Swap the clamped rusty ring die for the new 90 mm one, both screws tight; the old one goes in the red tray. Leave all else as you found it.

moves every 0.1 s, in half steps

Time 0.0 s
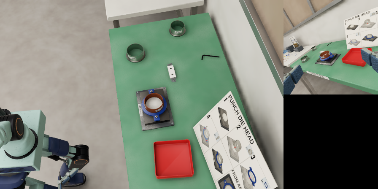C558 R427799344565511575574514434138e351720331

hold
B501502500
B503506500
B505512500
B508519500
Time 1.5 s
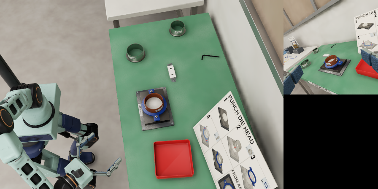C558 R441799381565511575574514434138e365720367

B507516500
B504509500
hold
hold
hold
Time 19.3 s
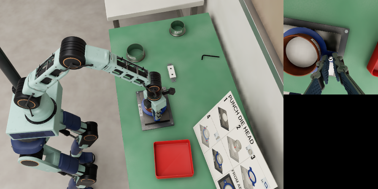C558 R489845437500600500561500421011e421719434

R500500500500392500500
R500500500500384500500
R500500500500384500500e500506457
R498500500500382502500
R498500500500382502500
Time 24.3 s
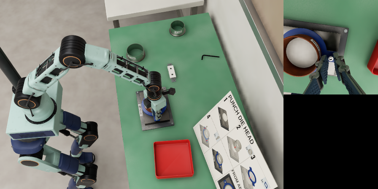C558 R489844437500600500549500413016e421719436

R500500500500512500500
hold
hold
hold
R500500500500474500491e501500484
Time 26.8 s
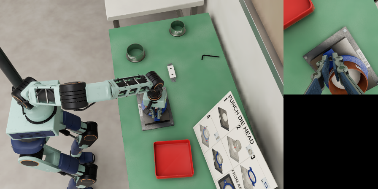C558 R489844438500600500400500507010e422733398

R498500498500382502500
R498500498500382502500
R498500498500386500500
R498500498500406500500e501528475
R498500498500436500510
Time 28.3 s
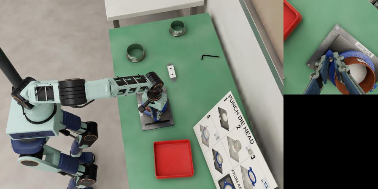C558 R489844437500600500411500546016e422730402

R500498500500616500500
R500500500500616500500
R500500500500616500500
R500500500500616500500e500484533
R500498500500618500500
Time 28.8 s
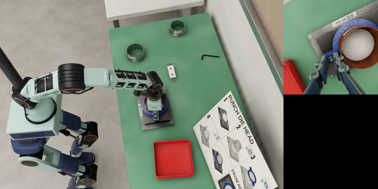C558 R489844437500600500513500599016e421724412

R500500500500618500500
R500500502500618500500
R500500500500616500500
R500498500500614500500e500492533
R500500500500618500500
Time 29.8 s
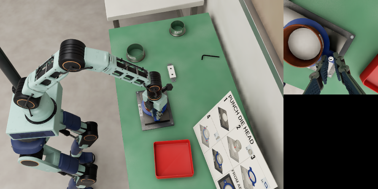C558 R489844437500600500571500429016e421719432

R500500502498564500491
R500500500498508500500
R500500500500458500500
R498500500500420500500e500502467
R498500500500394500500
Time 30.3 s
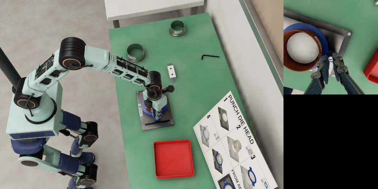C558 R489844437500600499574500433011e421719432

R498500500500382500500
R498500500500384500500
R498500500500386502500e502508457
R500500500500384502500
R500500498502382502500
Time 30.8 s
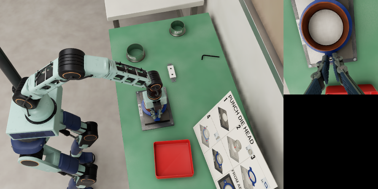C558 R489844438500600499596500527010e421721422

R498500498502384502500
R498500500500384500500
R498500500500382500500e502518457
R498500500500382502500
R498500498500384502500
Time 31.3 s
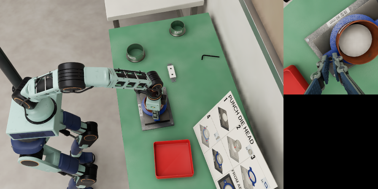C558 R489844438500600500517500598010e421724411

R498500498500384502500
R498500498500382500500e502524459
R498500498500382500500
R498500498500384502500
R498500498500384502500
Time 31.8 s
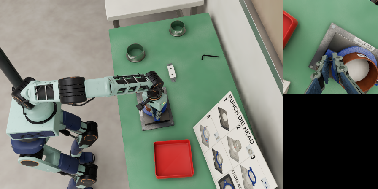C558 R489844438500600500413500550010e422730401

R498502498500382500500e503530463
R498502498500382500500
R498502498500384500500
R498502498500382502500e503532471
R498500498500386500500
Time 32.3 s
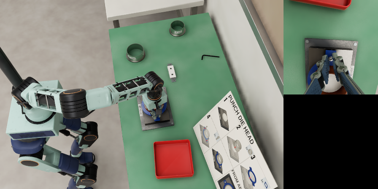C558 R489844438500600500418500443010e422738392

R498502498500408500500e502526477
R498500498498434500500
R498498498498464502500
R498496498
R498496498500500500500
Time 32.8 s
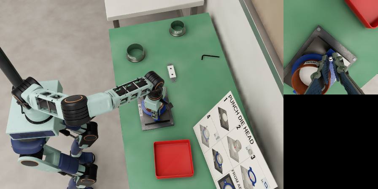C558 R489843437500600500458500409010e422742389

hold
hold
hold
R500500500500500500510
R500500500500500500505
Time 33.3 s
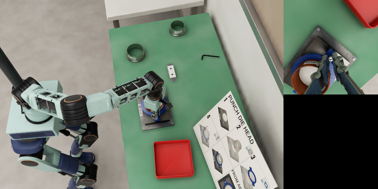C558 R489843437500600500457500410013e422741389

hold
hold
hold
hold
R500492500500518500500
R500480500500538500500
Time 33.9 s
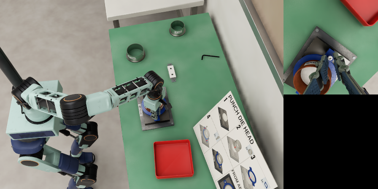C558 R489842437500600500449500414016e422741389

R500468502500562500500e492474512
R500460502500582500500
R499464506500590502500
R499470514500596502505
R496480521500598500500e495468536
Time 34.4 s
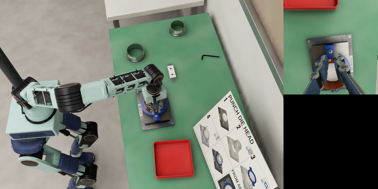C558 R489833440500600500402500478019e419731396

R495488527500598500500e496472535
R496496531500598500500e502474540
R496500533500596500500e502476544
R494500534500596500500e500478545
R494500534500598500500e500480545
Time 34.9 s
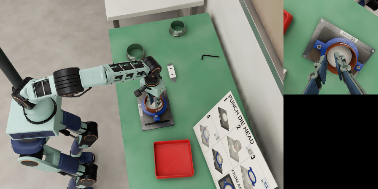C558 R487832448500600500424500565021e419724407

R494500534500598500500e500480545
R494500534500598500500e500482545
R496498533500596500500
R496498533500598500500
R495500536500598500500
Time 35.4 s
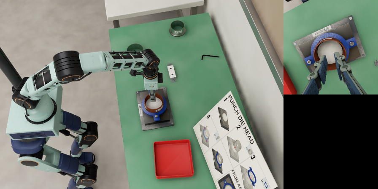C558 R486832458500600499509501600021e419719420

R495500536500598500500
R494500534500596500500
R496500533500598500500e497492537
R494500534500598500500e496494535
R494500534500598500500
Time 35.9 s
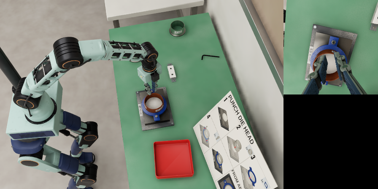C558 R484832467500600500585501553021e418716432

R494502534500598500500
R496504531500600500500
R497514525500598500500
R497524519500598498500
R498534511500592498500e506508529
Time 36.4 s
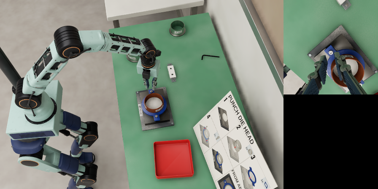C558 R483836474500600500593500462021e417716444

R499540504500584500500e510512522
R500534500500564500500e510512519
R500522500500542500500
R500510500500520500500
hold
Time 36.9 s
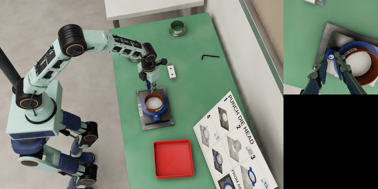C558 R483842474499600500568500427021e419719448

R500500500
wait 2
R502504500
R504510499
R502514500
R500512500
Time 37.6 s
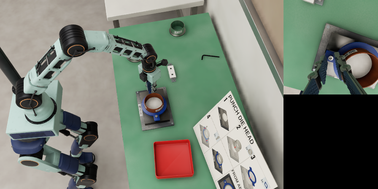C558 R483844474500600500568500427021e420720449

hold
R500502500
R500500500500502500486
hold
hold
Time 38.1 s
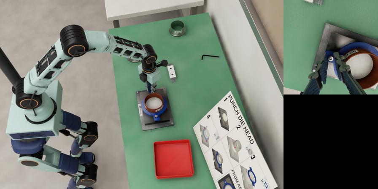C558 R483845474500600500568500426018e420720449

hold
hold
hold
hold
hold
R500500502500474500500
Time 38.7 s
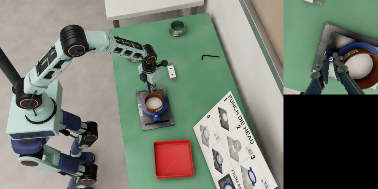C558 R483845474500600500568500426012e420720449

R500500502500446500500
R500500500500416500500
R500500500500396500500
R500500500500384500500e513508459
R500500500502380500500
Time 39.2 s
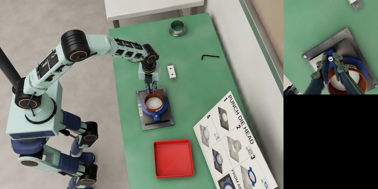C558 R483845474500600499600500499012e422721442

R500500500502382502500
R500500500500384502500
R500500500500382502500
R500500500500382502500e514518457
R500500500500382502500
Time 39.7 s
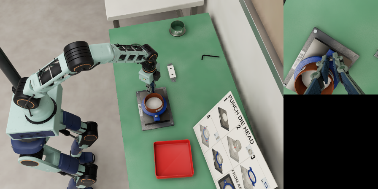C558 R483845474500600499545501590012e425724432

R500500500502382502500
R500500500502382502500
R500500500500384500500e511522461
R500500500500382500500
R500500498502386502500
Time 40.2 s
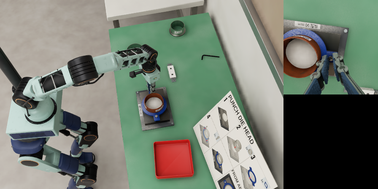C558 R483845474500600499438501579012e429730422

R500500498502384502500
R500500498500382500500e512530465
R500500498500384500500
R500500498500384500500
R500500498500384500500
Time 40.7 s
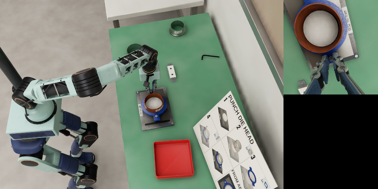C558 R483845474500600500401500489012e432737414

R500500498500386502500e509532470
R500500498500384502500
R500500498500388500500
R500500498500410500500e507526482
R500502498500438500510
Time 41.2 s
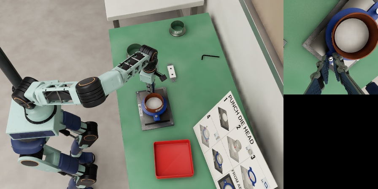C558 R483845474500600499468499405012e434745408

R500502498500488500504
R498502498500540500500
R498500500500580500500
R500498500500606500500e493476518
R500498502500614500500
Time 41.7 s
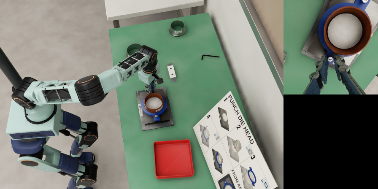C558 R483845474500600499432500427016e433742410

R500500502500616500500
R500500502500620500500e493472526
R500500500500618500500
R500500500500618500500
R498498502500616500500
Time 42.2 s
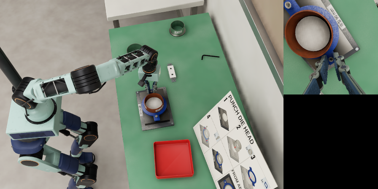C558 R483845474500600500405500531016e430734417

R500498500500616500500e491476528
R500500498500618500500
R500500500500616500500
R500500502500616500500e490480532
R500500500500616500500
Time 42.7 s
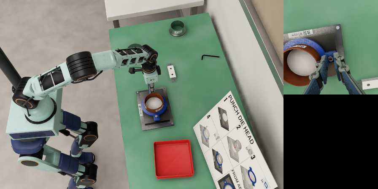C558 R483845474500600500485500599016e427727426

R500500500500616500500
R500500500498614500500
R500498500498616500500e490486532
R500498500500616500500
R500500500500618498500
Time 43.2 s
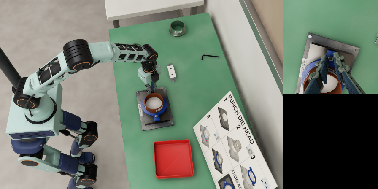C558 R483845474499600500582501557016e424723436

R500502502500618498500
R500500500500618500500e488492535
R500500500500616500500
R500500500500610500500
R500498502500594500500
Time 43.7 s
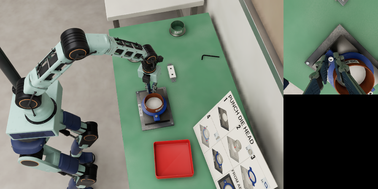C558 R483845474500600500592500461016e421720446

R500498500498562500490e495498515
R500500500498510500500
R500502498500460500500
R498502500500418500500
R498502498500394500500
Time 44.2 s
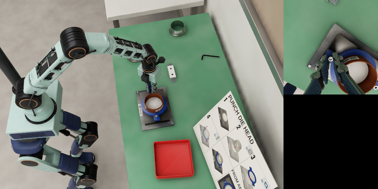C558 R483845474500600499590500456012e421720446

R500502498500382502500
R500502498500382502500e514510457
R500502498500384502500
R500502498502386502500
R500502498500384502500e513516459
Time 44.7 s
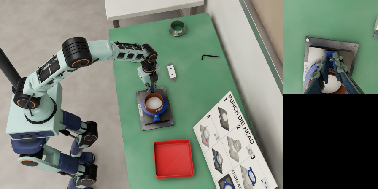C558 R483845474500600499578500562012e424722436

R500502498500384500500
R502502498500382502500
R502502500500382502500e515522461
R502502500500386500500
R502502500502386500500
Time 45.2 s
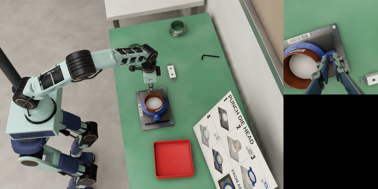C558 R483845474500600499478501598012e427727426

R502502500502384502500e513526461
R500502500500382502500
R500502500500382500500e512530465
R500502500502384500500
R500502500502384502500
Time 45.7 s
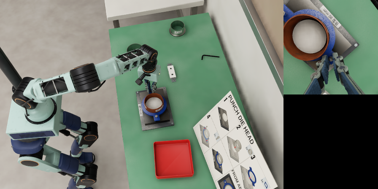C558 R483844474500600499403500524012e430734416

R500502500500382502500e512532469
R500502500500384500500
R498502500502384500500
R498502500500382502500e509534474
R498502500500386502500
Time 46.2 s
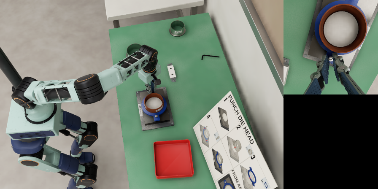C558 R484844474500600499436500423012e433742410

R498502498500406502500
R498502498500432502500
R498502498500464500500
R498502498500488500500
hold
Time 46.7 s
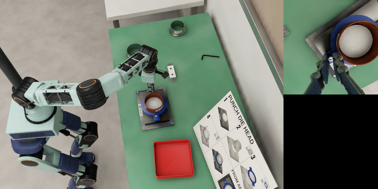C558 R484844474500600499485499401012e434746407

hold
R498502498500526502510e500502500
R498502498500556502504
R498502498500584500500
R500500500500608500500e493472518
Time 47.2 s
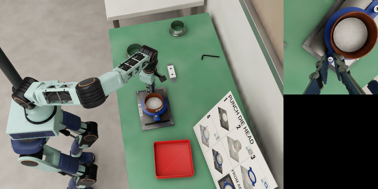C558 R483845474500600500450500414016e433744409

R500498500500618500500
R500498502500616500500e492472524
R498500502498616500500
R500500500498616500500
R502500500500618500500e491474526
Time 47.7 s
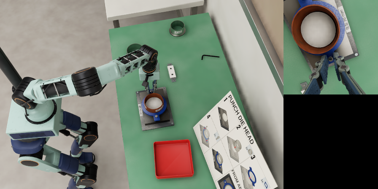C558 R483845474500600499400500496016e431735416

R500498500500618500500
R500500500500616500500
R500500502500618498500e489476530
R500500500500618500500
R500500500500618500500
